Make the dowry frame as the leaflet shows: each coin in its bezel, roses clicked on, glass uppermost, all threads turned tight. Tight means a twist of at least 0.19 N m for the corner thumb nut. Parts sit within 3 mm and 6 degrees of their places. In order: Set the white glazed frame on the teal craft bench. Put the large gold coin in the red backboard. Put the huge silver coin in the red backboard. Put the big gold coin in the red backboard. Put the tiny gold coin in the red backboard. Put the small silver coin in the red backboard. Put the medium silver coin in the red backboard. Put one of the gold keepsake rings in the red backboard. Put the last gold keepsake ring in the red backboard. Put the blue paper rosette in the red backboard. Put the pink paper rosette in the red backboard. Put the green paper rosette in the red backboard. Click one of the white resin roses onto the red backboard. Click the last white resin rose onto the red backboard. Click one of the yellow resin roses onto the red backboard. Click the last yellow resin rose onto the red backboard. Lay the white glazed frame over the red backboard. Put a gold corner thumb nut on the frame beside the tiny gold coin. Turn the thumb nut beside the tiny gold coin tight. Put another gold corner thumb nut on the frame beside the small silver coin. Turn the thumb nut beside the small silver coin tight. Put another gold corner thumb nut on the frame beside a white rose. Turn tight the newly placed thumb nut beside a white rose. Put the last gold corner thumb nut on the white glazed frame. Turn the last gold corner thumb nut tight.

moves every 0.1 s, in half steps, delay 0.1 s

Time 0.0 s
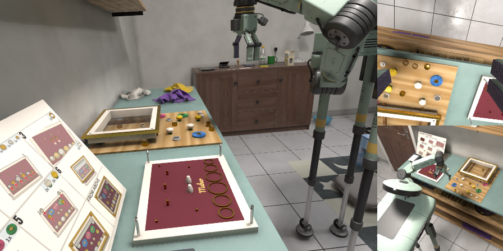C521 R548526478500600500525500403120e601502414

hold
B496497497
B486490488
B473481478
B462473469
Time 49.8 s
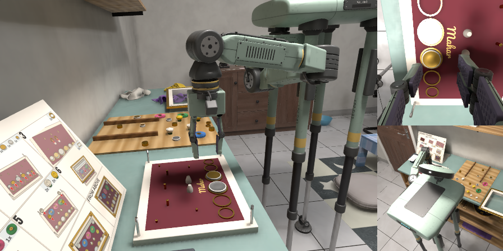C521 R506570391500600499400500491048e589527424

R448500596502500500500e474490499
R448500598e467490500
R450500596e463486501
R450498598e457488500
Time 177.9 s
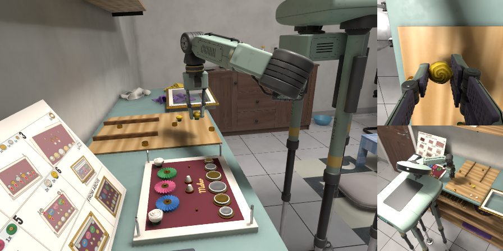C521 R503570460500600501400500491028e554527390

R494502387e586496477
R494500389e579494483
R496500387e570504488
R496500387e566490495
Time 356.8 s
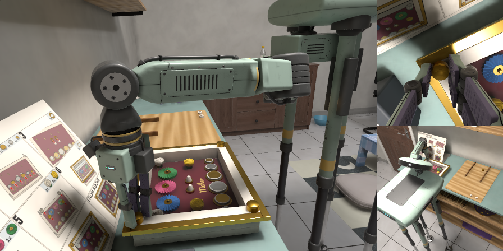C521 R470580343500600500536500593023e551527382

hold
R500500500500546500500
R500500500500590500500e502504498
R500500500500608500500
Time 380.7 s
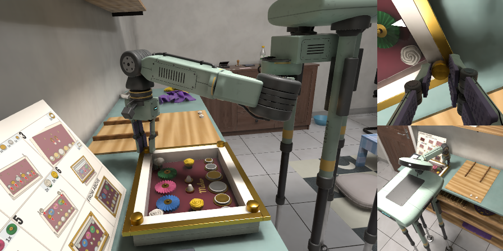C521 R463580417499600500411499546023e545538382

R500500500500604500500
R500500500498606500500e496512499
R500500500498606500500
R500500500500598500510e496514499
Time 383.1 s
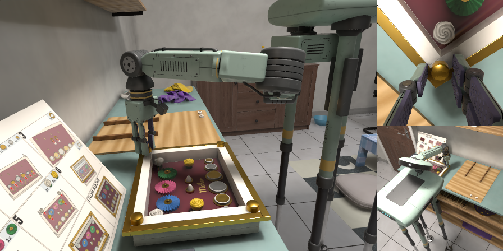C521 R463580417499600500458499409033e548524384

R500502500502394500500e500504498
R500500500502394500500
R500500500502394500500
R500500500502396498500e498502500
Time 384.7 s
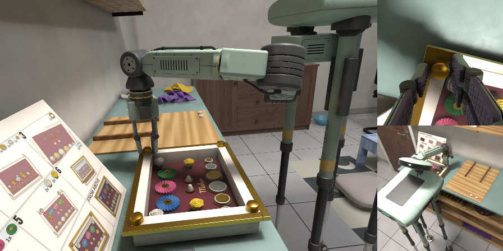C521 R463580417499600500594501533029e549523384

hold
hold
hold
hold
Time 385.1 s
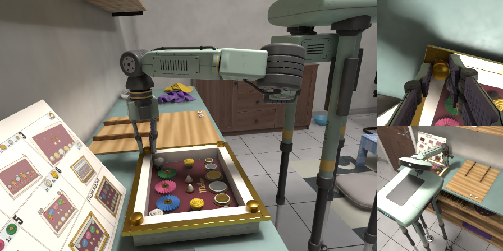C521 R463580417499600500594501533023e548523384

hold
R500500500500544500500
R500500500500588500500
R500500500498604500500e495526493
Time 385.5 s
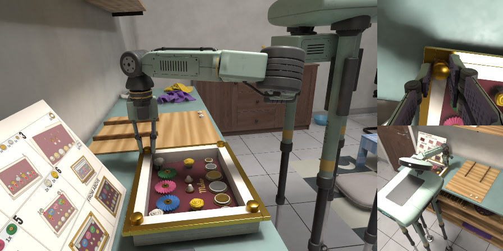C521 R463580417499600500599501511023e548524384

R502500500498604500500
R502500500498606500500e493522496
R502500500498606500500
R502500500498604500500e496518497
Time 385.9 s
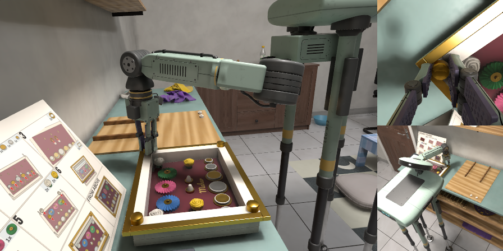C521 R463580417498600500579501438023e547530383

R500500500498606500500
R500500500498606500500e494516499
R500500498496606499500
R500500498496606499500e494516499
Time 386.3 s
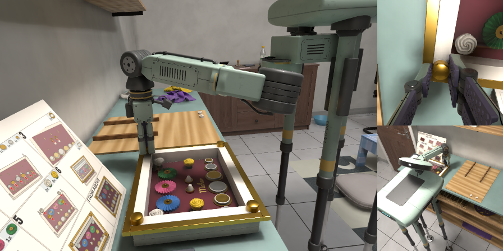C521 R463580417498600501512501401023e546534382

R500500498496604499500
R500502498496606499500e498504500
R500502498496604501500e506480501
R500502498498606502500e506484501
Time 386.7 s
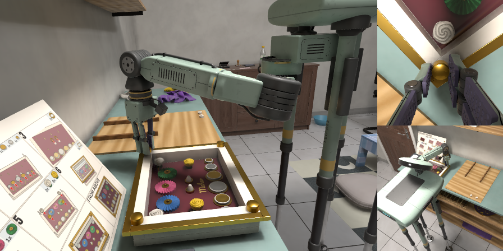C521 R463580417499600501438500422023e545538382

R500502498498606502500
R500502498498604502500e496512499
R500502498498604502500e498504500
R498502500498606502500e508484500
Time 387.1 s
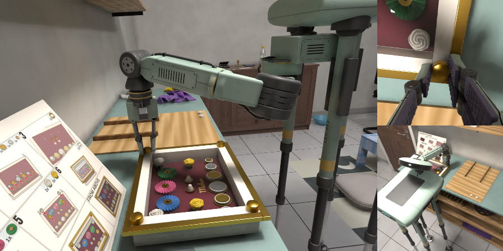C521 R463580417500600501401500489023e545537382

R498502500498606502500e504488501
R498502500498606502500
R498502500500604502500e498516498
R498502500500606502500e502504498
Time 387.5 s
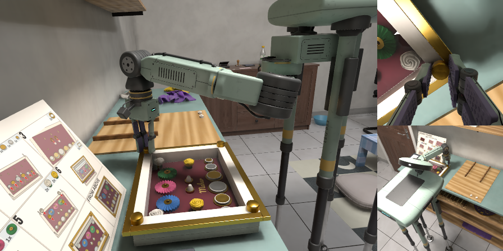C521 R463580417500600500422500563023e545537382

R498502500500606502500e508484500
R498502500500604502500
R500502500500596502510e502504498
R500502500500562500500
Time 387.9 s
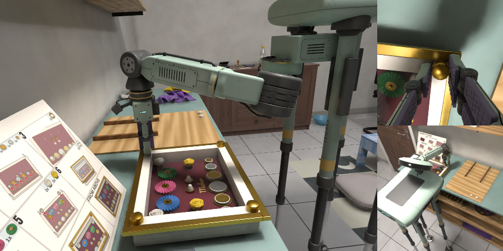C521 R463580417499600500489500599023e546536382

hold
hold
R500498500500492500500
R500500500500456500500
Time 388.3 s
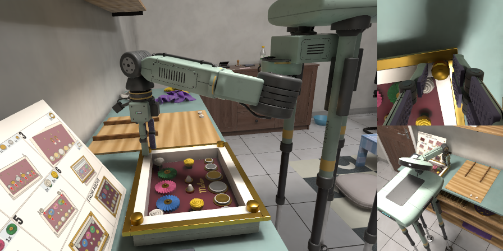C521 R463580417499600500506500600033e546537382

R500500502500418500500e504488501
R500500500502398500500
R500500500502394500500e508478502
R500500500502394500500
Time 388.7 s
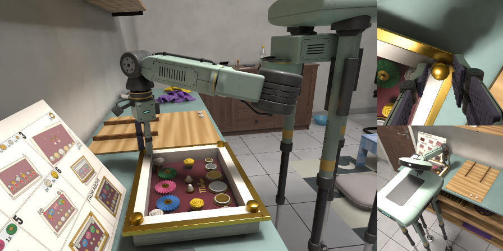C521 R463580417499600500448499586033e546535382

R500498500500396500500e505478503
R500500500500396500500
R500500500502394500500e503478505
R500500500502396500500
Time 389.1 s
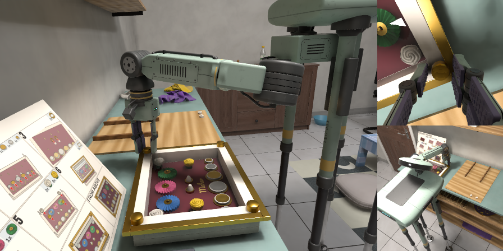C521 R463580417499600500403499523033e547530383

R500498500502396500500e505476505
R500500500502394500500
R500500498500398500500e505472507
R500500500502396500500
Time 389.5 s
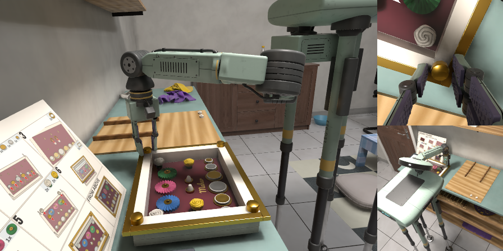C521 R463580417499600500415499448033e548525384

R500500500502394500500e500496502
R500500500502396500500
R500500500502396500500
R500500500502396500500e498504500
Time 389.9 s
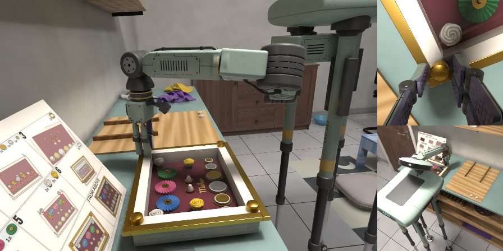C521 R463580417498600500477500403033e549523384

R500500500502398500500
R500500500502396500500
R500500500502394498500e496504499
R500500500502396498500
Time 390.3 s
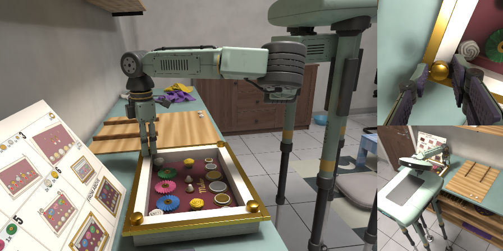C521 R463580417499600500552501415033e549522385

R500500500500394500500
R500500500500396500500e498504500
R500498500502396500500
R500502500502396500500
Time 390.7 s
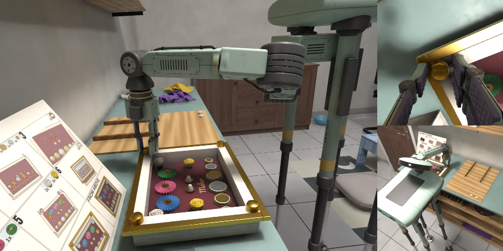C521 R463580417499600500597501477033e548522385

R500500500500400500500e500504498
R500500500500438500500
R500500500
R500500500
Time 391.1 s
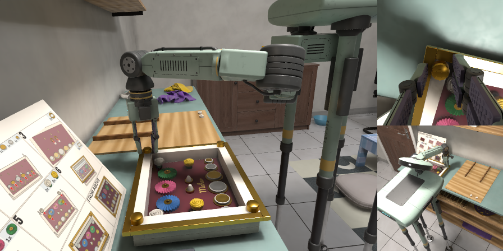C521 R463580417499600500594501533033e548523384

R500500500500500500467
hold
hold
hold
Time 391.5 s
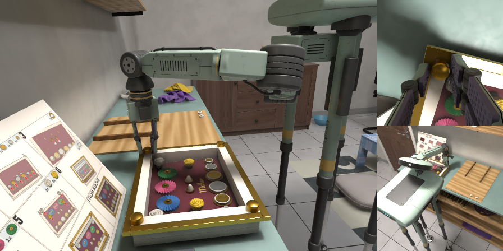C521 R463580417499600500594501533026e548523384

hold
hold
hold
hold
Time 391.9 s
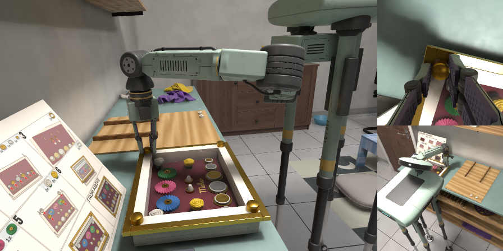C521 R463580417499600500594501533023e548523384

hold
hold
R500500500500544500500
R500500500500588500500
R500500500500602500500
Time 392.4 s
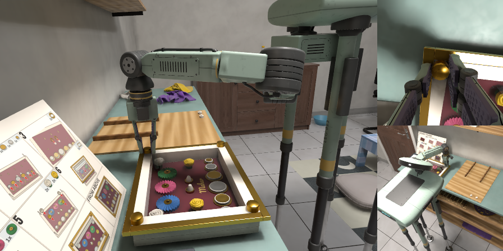C521 R463580417499600500599501512023e548524384

R500500500498606500500e495524495
R500500500498606500500
R500500500498606500500e496516497
R500500500500606500500
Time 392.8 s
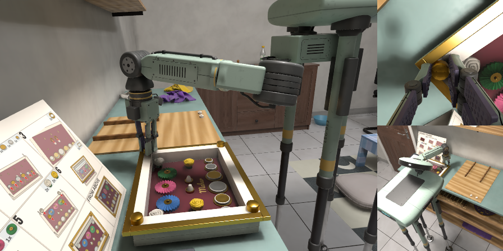C521 R463580417499600500578501438023e547530383

R502500500498604500500e496518497
R502500500498602500500
R502500500498606500500e496520497
R500500500498604500500e496512499
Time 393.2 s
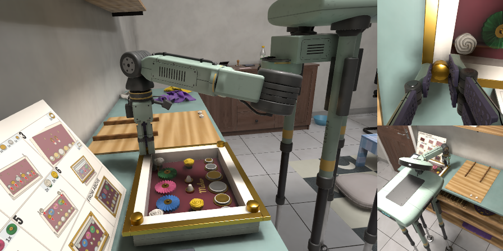C521 R463580417499600500511500401023e546535382

R500500498498604500500
R500500498498606500500e498506500
R500500498498602500500e506482501
R500500498498602502500e504486501
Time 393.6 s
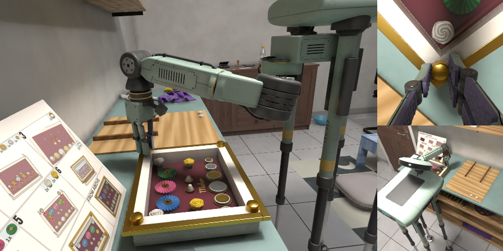C521 R463580417499600501437500422023e545538382

R500500498498604502500
R500500498498604502500e496512499
R500500498498606502500e500502500
R500500498498606502500e506482501
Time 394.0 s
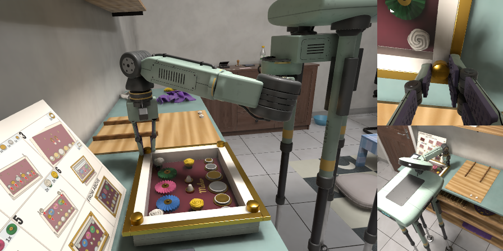C521 R463580417499600501401499488023e545538382

R500500498498606502500e504486501
R500500498498606502500
R498500500498606502500e496514499
R498500500498606502500e496504501
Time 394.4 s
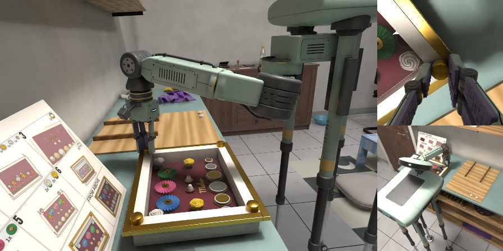C521 R463580417499600500422499562023e546537382

R498500500498606502500e506482501
R498500500498606502500e504486501
R498500500498598500510
R498500500498562500500
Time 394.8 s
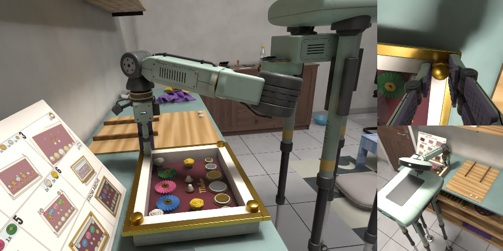C521 R463580417499600500489500599023e546536382

hold
R502500500
R502500500500492500500e502494500
R500500500500456500500e504486501
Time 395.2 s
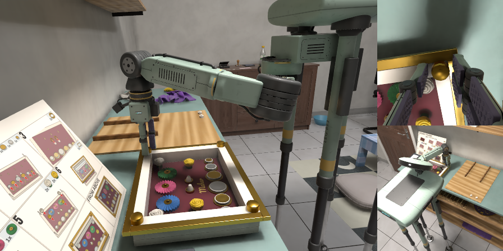C521 R463580417499600500506500600033e545538382

R500500500502418500500
R500500500502398500500e506482501
R500502500502396500500
R500500500500394500500e505478503
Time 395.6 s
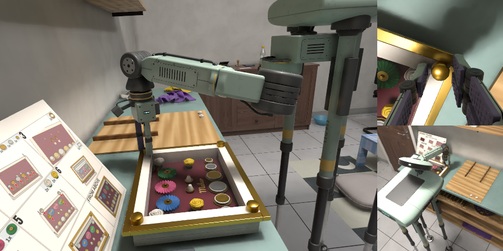C521 R463581417499600500448499585033e546535382

R500498500502396500500
R500498500502396500500e505478503
R500500500502394500500
R500500500502398500500e503478505
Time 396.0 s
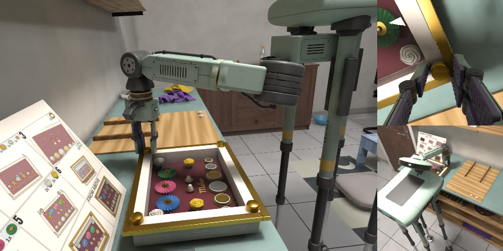C521 R463580417499600500405499532033e547530383

R500500500502396500500e505472507
R500498500502394500500
R500500500502396498500e503476507
R500500500502394498500
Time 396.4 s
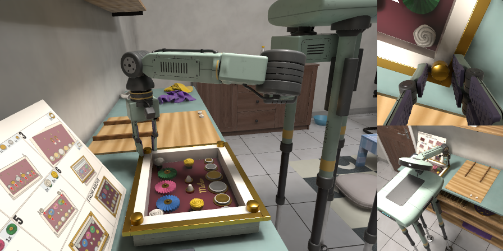C521 R463580417498600500415499448033e548525384

R500498500500396500500
R500500500500396500500e500502500
R500500500502394500500
R500500500502396500500e502502498
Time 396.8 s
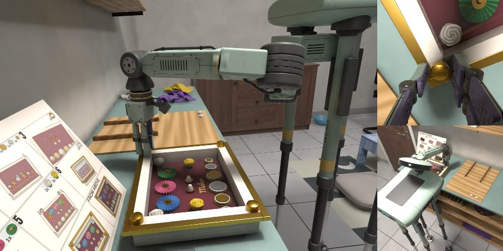C521 R463580417499600500477500403033e548522385

R500498500502396500500e500502498
R500500500502396500500
R500502500500394500500e500506498
R500500500500394500500
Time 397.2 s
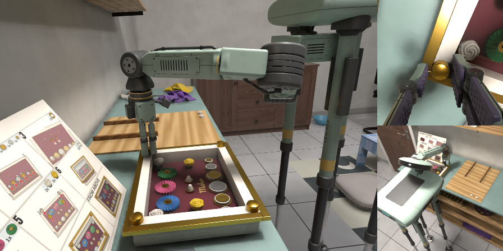C521 R463580417499600500552501414033e549522385

R500500500502394500500
R500500500502396500500e500504498
R500498500502394500500
R500500500502396500500
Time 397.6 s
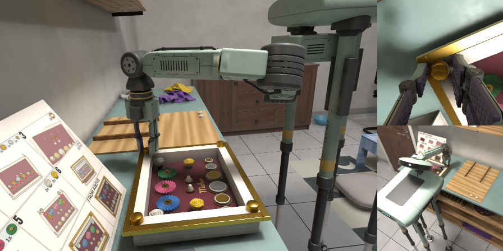C521 R463580417499600500597501477033e549523384

R500500500502402500500e500506498
R500500500500440500500
hold
R500500500500496500500
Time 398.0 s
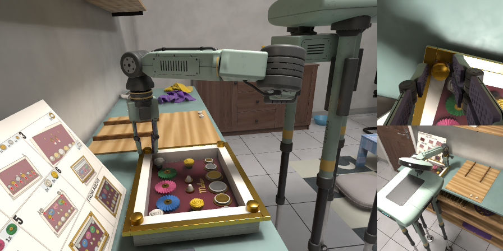C521 R463580417499600500594501533033e548523384

R500500500500500500467
hold
R500500500
hold
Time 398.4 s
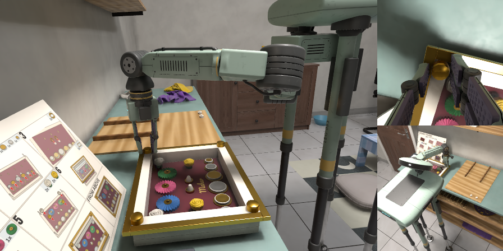C521 R463580417499600500594501533025e548523384

hold
hold
hold
hold
